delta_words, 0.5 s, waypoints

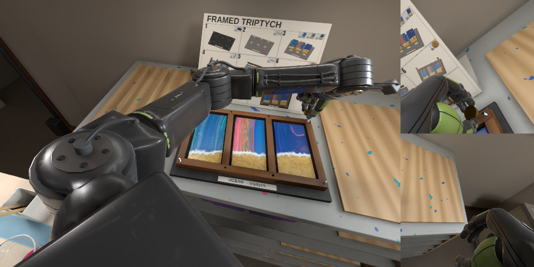R 491 286 -5, -1 100 0, 75 1 66, 28, tips 15 25 124, 24 68 126, 6 69 125, -10 40 66, -21 39 60. L 351 419 443, 0 100 0, -18 0 -98, 17, tips 16 -31 124, 24 -65 126, 6 -62 124, -10 -43 56, -22 -42 51. Base. Head 49 50. Camera 497, 0 77 64, 100 0 0

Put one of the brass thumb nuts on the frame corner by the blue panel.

R right 0 open 1t500500500i500500500m500500500r500500500l499500499 L right 9 down 6 near 4 tipaway 0 close 15t502489497i499508498m500503499r500500500l501500500 B500500500 E500500
